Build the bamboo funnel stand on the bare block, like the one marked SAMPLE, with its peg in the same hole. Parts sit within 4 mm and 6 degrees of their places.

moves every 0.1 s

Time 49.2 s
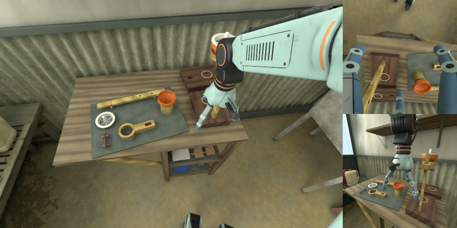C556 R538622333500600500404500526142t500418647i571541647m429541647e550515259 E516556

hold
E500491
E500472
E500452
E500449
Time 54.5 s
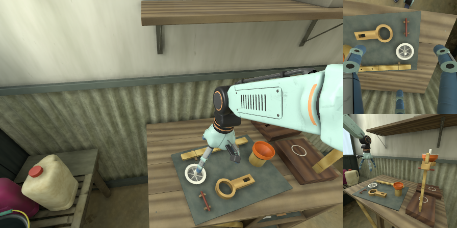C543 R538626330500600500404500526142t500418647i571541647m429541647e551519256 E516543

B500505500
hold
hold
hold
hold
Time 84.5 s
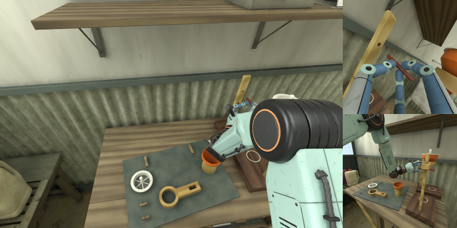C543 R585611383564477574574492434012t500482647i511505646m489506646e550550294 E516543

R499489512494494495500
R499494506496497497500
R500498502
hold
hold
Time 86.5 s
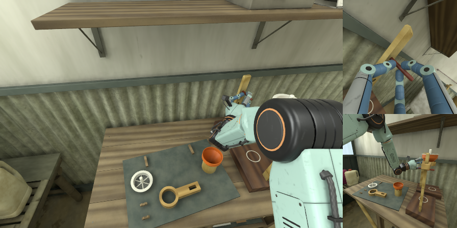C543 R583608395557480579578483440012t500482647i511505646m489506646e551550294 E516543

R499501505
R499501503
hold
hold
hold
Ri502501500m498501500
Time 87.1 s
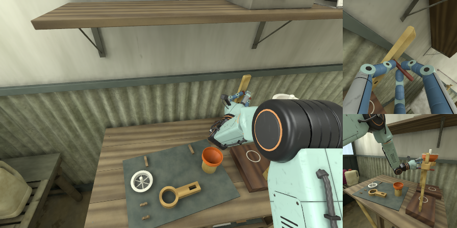C543 R582609396557480579578483440012t500482647i511505646m489506646e551551295 E516543

hold
hold
Ri502501500m498501500
Ri502501500
Ri501502500m498501500
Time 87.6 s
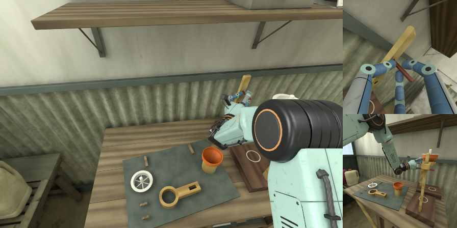C543 R582609396557480579578483440016t500482647i513507646m486507646e551551295 E516543

Ri501502500m499502500
Ri501502500m499502500
Ri502501500m498502500
Ri502501500
Ri503501500m497501500
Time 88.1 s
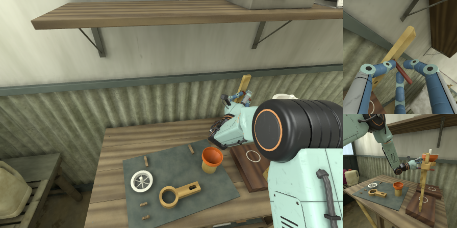C543 R582609396557480579578483440019t500482647i515509646m484509646e551551295 E516543

Ri503502501m497501501
R501500498i503502501m497502501
R503501490i503502501
R506502481
R509503474
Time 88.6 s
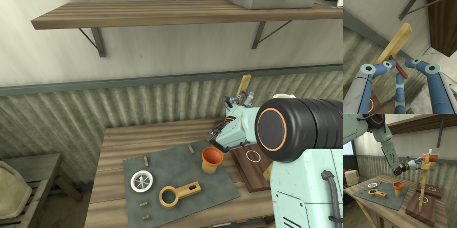C543 R584609392557480580578483440025t500482647i519511647m481511647e551549293 E516543

R510503471
R508503477
R504502486
R502501493
hold
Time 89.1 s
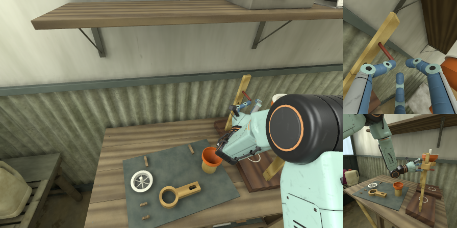C543 R587610381557480580578483440025t500482647i519511647m481511647e553546291 E516543

hold
hold
R506500500
R512500500
R509500501
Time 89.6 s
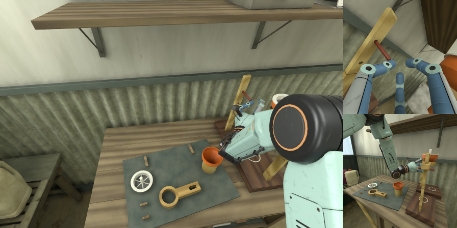C543 R590610381557480579578483440025t500482647i519511647m481511647e555546291 E516543

R502499505
R497498510
R495497513
R494496514
R495496512
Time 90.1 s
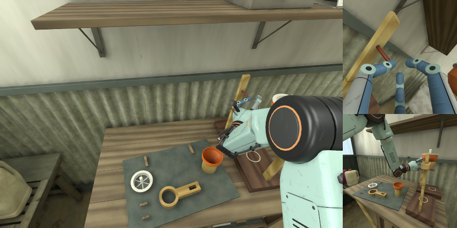C543 R588609387557480579578483440025t500482647i519511647m481511647e554547291 E516543

R496497509
R498498506
R499499503
hold
hold
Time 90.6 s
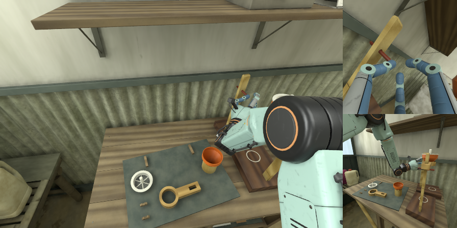C543 R588608390557480579578483440025t500482647i519511647m481511647e553548292 E516543

hold
hold
hold
R500500501
R500500502
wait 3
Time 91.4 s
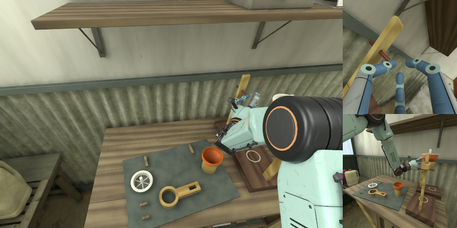C543 R588608390557480579578483440025t500482647i519511647m481511647e553548292 E516543

R501500494t500486500i508505500m492505500
R502499487500501500500t500474500i518511500m481510500
R494494481501503501500t500465500i528516500m472516500
R482490477501505502500t500462500i533519500m467519500
R469486471501508502500t500462499i535520499m466520499
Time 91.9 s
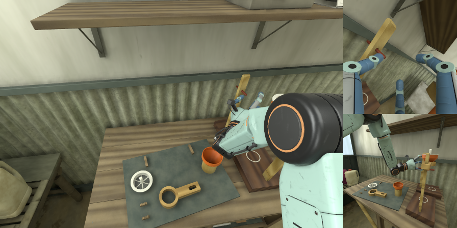C543 R584605382561480577576484436087t500447647i544526648m456526648e551544289 E516543

R463485466501511503500t500473500i527515499m473515499
R464488460500515504500t500485500
R469493456499518506500t500492499
R478501458498520508500m499501500
R486509460497521509500t500499499
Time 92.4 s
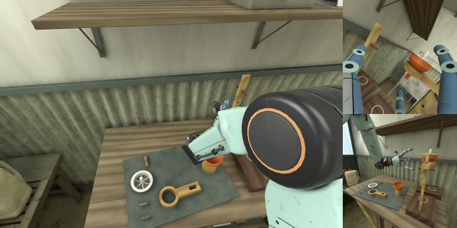C543 R569600362578486560559489420142t500419647i571541647m429541647e537536280 E516543

R491515463497522509500
R494518466497522510500
R494522469497522510500
R493524470497522511500
R491526472497522511500
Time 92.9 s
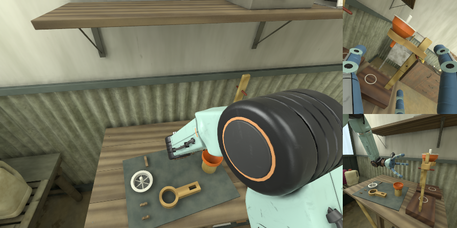C543 R565611341597506522522492403142t500419646i571541647m429541647e530539281 E516543

R489527473498521511500
R488528475498521511500
R486529477498521511500
R484530479498521512500
R482530481498521512500
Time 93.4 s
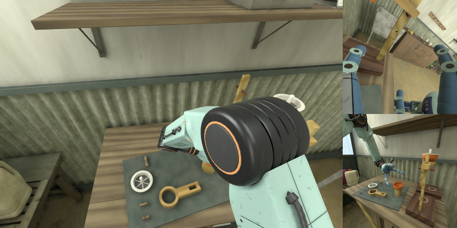C543 R558627326595526483485489402142t500419646i571541647m429541647e526546286 E516543

R479529483498520512500
R477530485498520512500
R475529488499521511500
R474529490499521511500
R472528492499521512500
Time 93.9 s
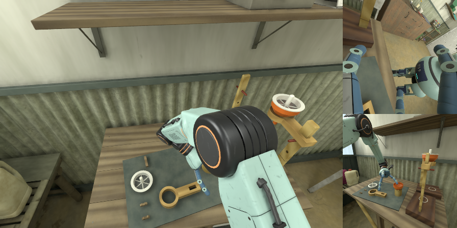C543 R544644317574543449453479414142t500419646i571541647m429541647e525556293 E516543

R470526494499520512500
R468525496499519512500
R467523498499519512500
R470519500499517511500
R475515501499514509500
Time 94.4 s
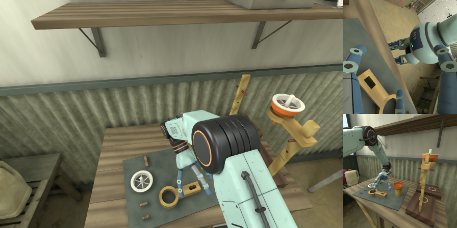C543 R526657314541554427432465436142t500419646i571541647m429541647e525567299 E516543

R480510502499511507500
R486507502499508505500
R493504501500505503500
hold
hold
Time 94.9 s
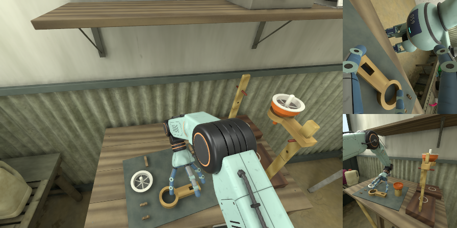C543 R519661315527556422427459445142t500419646i571541647m429541647e526570301 E516543

R500500500
R500501500
R500509500500499500500
R500517499
R499521499500499500500
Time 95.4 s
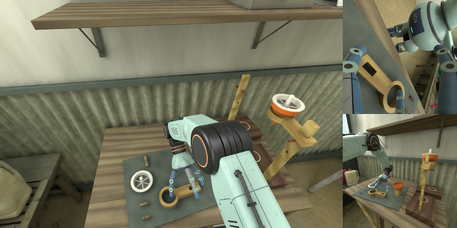C543 R519666314528556422428459445142t500419646i571541647m429541647e526573302 E516543

R499521500
R500516500
R501510500
hold
hold
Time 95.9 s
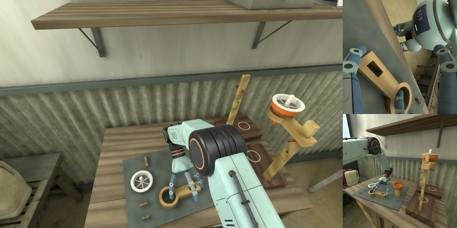C543 R519672314528556422428459444142t500419646i571541647m429541647e525578304 E516543

hold
Rt500506500m503498500
Rm506497501
Rt500506500m506497501
Rm507496501
Rm507496501
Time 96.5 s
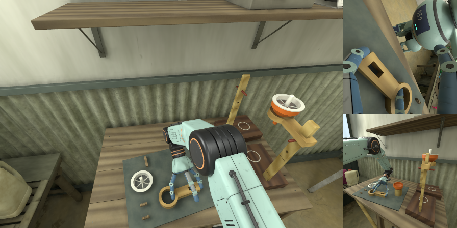C543 R519672314528556422428459444138t500425646i571541647m436537648e525578304 E516543

Rm507496501
Rt500503501m508495501
Rt500506501m509493501
Rt500508501m510492501
Rt500508501m511491501
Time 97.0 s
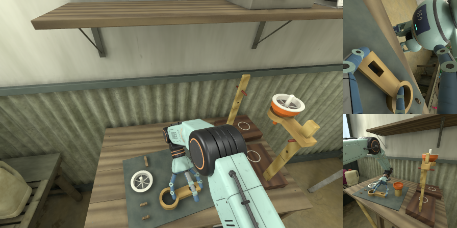C543 R519672314528556422428459444134t500425646i571541647m442535648e525578304 E516543

Rt500509501m511489501
Rt500510502
R500498500
R500489501
R500478501500501501500
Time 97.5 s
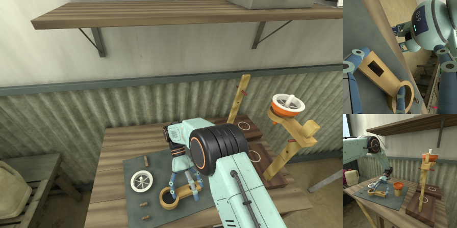C543 R519669314528556422428459444133t500425646i571541647m443536648e525577303 E516543

R501467502501507500500
R502459503502514500500
R503458505502519500500
R504462507502522500500
R503464507501524500500
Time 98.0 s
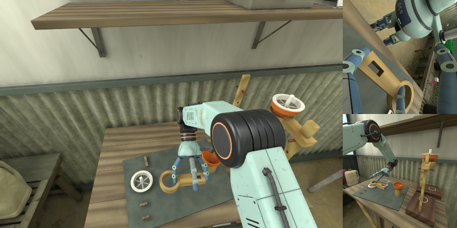C543 R519648317503559420414461468133t500425646i571541647m443536648e534562299 E516543

R503464508501524501500
R504463508501523501500
R505461508500523501500
R505460509500523501500
R505460510500523502500
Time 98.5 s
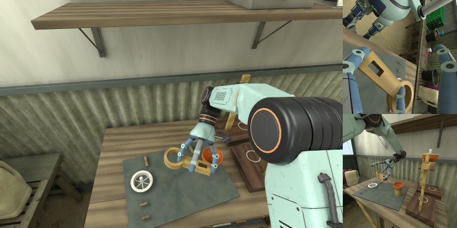C543 R520627322467560427409460508133t500425646i571541647m443536648e547548292 E516543

R506460510499523502500
R507461511499524502500
R508462513500523502500
R509463514500523502500
R510465514499523501500
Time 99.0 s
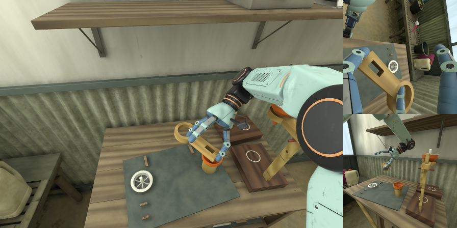C543 R524606330437558449423457547133t500425646i571541647m443536648e557537282 E516543

R511466515499523501500
R512468517500524501500
R513470519500524501500
R514472520499523501500
R515474521499523501500
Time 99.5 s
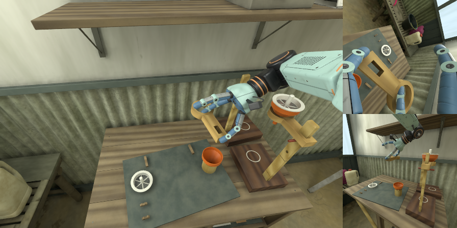C543 R530589341420557481452457576133t500425646i571541647m443536648e563529272 E516543

R517477522499523501500
R519479524499524500500
R521481525499524500500
R522484526500524500500
R524487527500524500500
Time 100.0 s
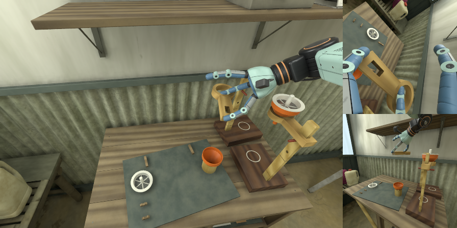C543 R542578356420557517490459591133t500425646i571541647m443536648e565525264 E516543

R526489527499524500500
R528490528499524500500
R530492529500524500500
R532494529500524500500
R535496529500524500500
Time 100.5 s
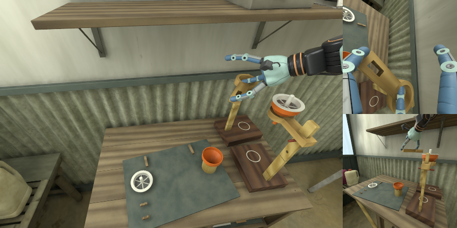C543 R557574371432557547527460588133t500425646i571541647m443536648e567523262 E516543

R537497529500524500500
R539499529501524499500
R541500528502524499500
R540500525502523499500
R536500521502520499500
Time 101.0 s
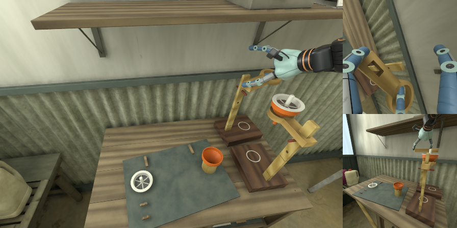C543 R581573388462556574564459565133t500425646i571541647m443536648e569525263 E516543

R532500518502517499500
R526500513502513499500
R518500508502509499500
R509499504501505499500
R503500501
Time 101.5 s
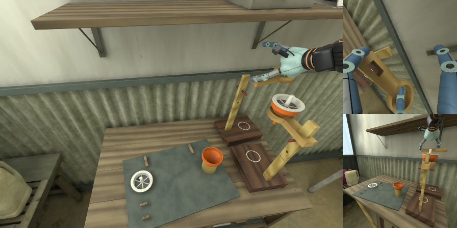C543 R592572393476554581574457551133t500425646i571541647m443536648e571526264 E516543

hold
hold
R496500513500502500500
R493500525
R492501530499502501500
R493500530499502501500
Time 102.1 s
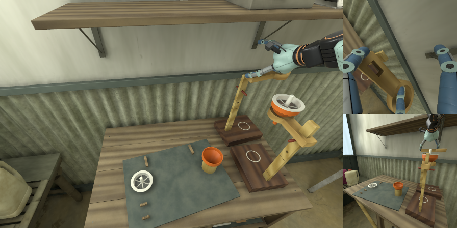C543 R590573402478555581576458549133t500425646i571541647m443536648e571530271 E516543

R494500529499502501500
R493501527499502501500
R495503518500502501500
R499504506
R501505499
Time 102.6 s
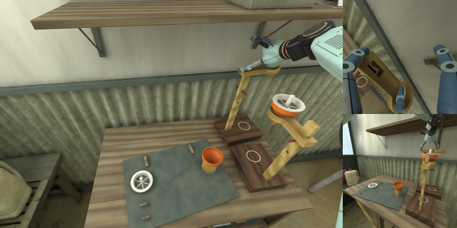C543 R587574413479555581578460548133t500425646i571541647m443536648e572538280 E516543

R501507499
R500508501499500499500
R500510502497500499500
R499511502496500499500
R499514502495500499500
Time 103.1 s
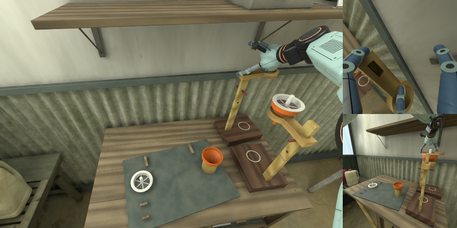C543 R587579414480558579578461549133t500425646i571541647m443536648e572539282 E516543

R500518501496500499500
R500523500498500499500
R500524498
R501523497
R502517497
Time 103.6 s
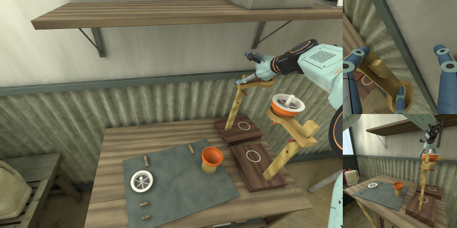C543 R587591413481561577577462550133t500425646i571541647m443536648e572541283 E516543

R501511498499500500500
R500506499
R500504499
hold
R500501500
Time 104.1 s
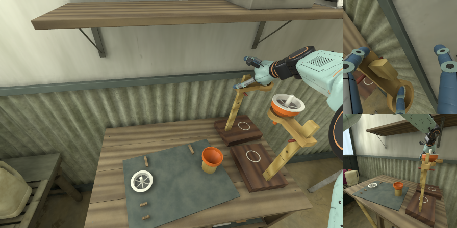C543 R587594413481562576577462551133t500425646i571541647m443536648e572541283 E516543

hold
hold
Rt500497501m495503500
Rt500504504m496502501
Rt500510505
Rt500506503m496502500
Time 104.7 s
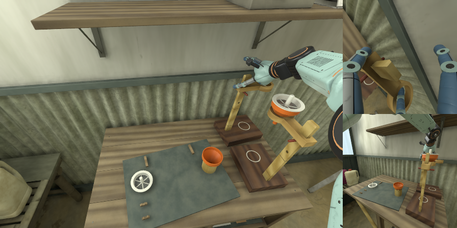C543 R587595413481562576577462551135t500429650i571541647m438540648e572541283 E516543

Rt500497500m495502500
Rt500489496m495501499
Rt500485494m498500500
Rt500490496m500498499
Rt500497499
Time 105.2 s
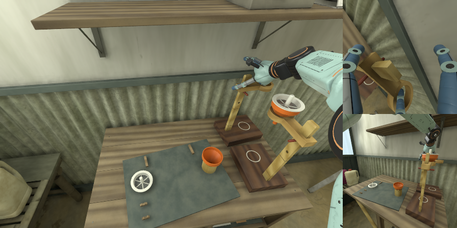C543 R587595413481562576577462551142t500416645i571541647m434540648e572541283 E516543

hold
Rt500502501
Rm500499500
R500498500t500501501
R501489501
R502480499
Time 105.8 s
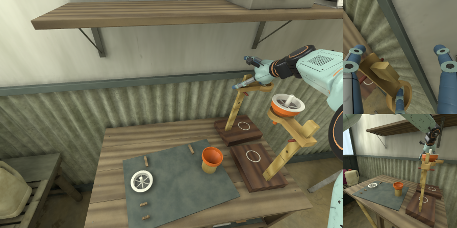C543 R587593413481562576577462551142t500418646i571541647m434538647e572541283 E516543

R502477489500500502500
R499481476499500504500
R486491465496502510500
R472502459492504518500
R462510459490506522500
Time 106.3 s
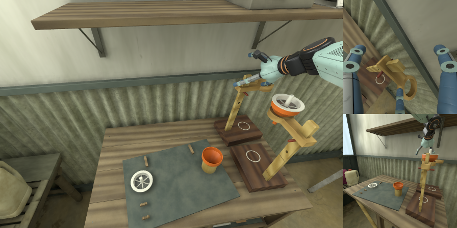C543 R582586399474563573584477550142t500418647i571541647m434538647e570531272 E516543

R459515460489507523500
R459519461489508524500
R461522461488508525500
R462525461487510525500
R466528463487511524500
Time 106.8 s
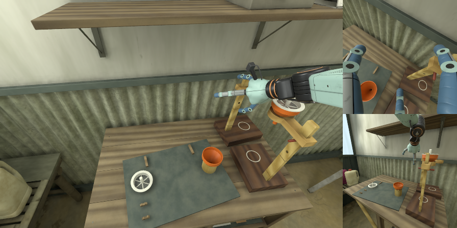C543 R560596377457561566590527534142t500418647i571541647m434538647e563522259 E516543

R472536465485511523500
R479544467484510524500
R486548469484510524500
R491551470484511525500
R496552471484512526500
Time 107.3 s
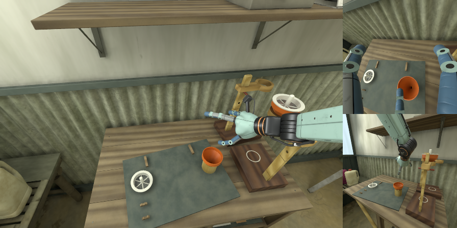C543 R549620358444557560571570501142t500418647i571541647m434538647e565523262 E516543

R501550473486512526500
R505543477488512524500
R507536482491512520500
R507526487494510515500
R506518490496508510500
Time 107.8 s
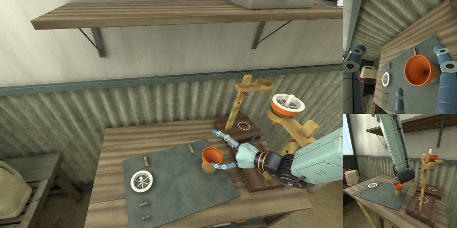C543 R551641347437544564534590473142t500418647i571541647m434538647e575534274 E516543

R503509495498504505500
hold
R500501500
hold
R499501501t500506500i495497500m503498500
R495508504499500500500t500512500i489494500
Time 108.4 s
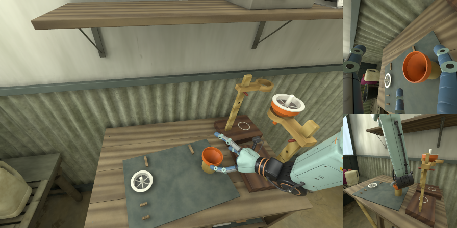C543 R551643346437542565529591470142t500419647i570540647m435538647e576536276 E516543

R490517508t500512500m503498500
R488521511t500508499i496498499m503498499
R488520511t500500499i497498500m503498500
R491515509t500499500i498499500m503498500
R494509505t500501500
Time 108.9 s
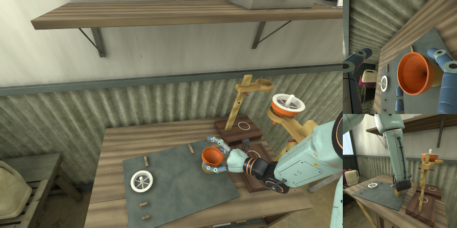C543 R546653350437542565529591469123t500430646i560534647m440535647e575544284 E516543

R498504502t500501501i497498501m503498501
Rt500506501i491495501m509495501
Rt500502500i497498500m503498500
Rt500507501i491495501m508495501
Rt500498499i495497500m505497500
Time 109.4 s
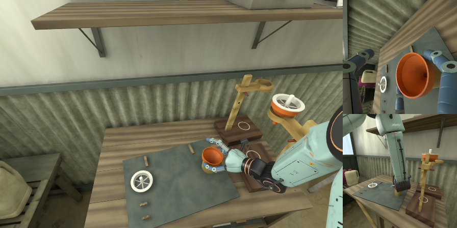C543 R545654351437542565529591469110t500435647i553531647m446531648e575544285 E516543

Ri492496501m507496501
Ri492496500m509496500
hold
Rm508498500
Ri492499500
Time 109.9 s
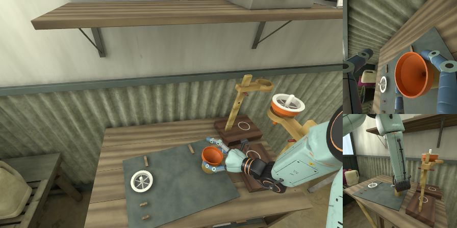C543 R545654351437542565529591469107t500432646i551527648m448528648e575544285 E516543

hold
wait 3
R500490501
R500479501500499500500
R500467501
R501460501
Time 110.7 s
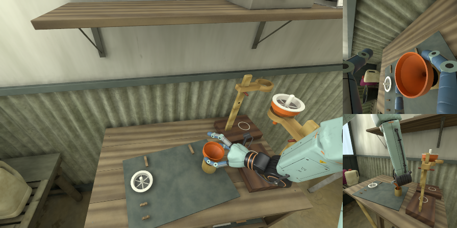C543 R545643352437543565530591470107t500432646i551528648m448528648e573538280 E516543

R502454504500500499500
R504451507501501497500
R506452511501502496500
R507451513502503495500
R508453514502503495500
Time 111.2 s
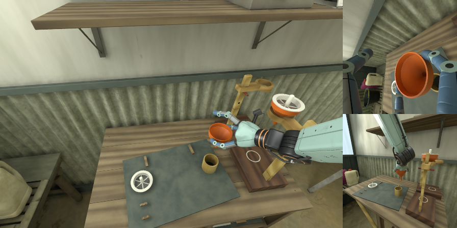C543 R549617357442545568535589470107t500432646i551528648m448528648e566524262 E516543

R510453515502504495500
R513454517502506495500
R516456518501508496500
R519458519500510498500
R521461521500511499500
